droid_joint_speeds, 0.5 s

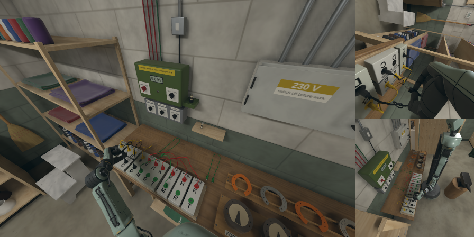R joints 17 13 107 -37 -64 -43, 609 -334 186, -6 -90 -44, 100 -3 -7, 0, tips 23 42 128, 25 67 131, 8 54 76, -14 51 67. Torso joints 646. Base. Head -62 38. Camera 70 -76 839, 37 -70 -62, -88 -47 0

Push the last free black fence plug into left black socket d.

[-0.23, 0.35, -0.93, -1.11, 0.11, 0.94, 1.00, 0.000, 0.000, 0.000, 0.000, 0.000, 0.000, 0.000, 0.000, 0.000, 0.000, 0.000, 0.000, 0.000, 0.000, 0.000, 0.000, 0.00, 0.00]
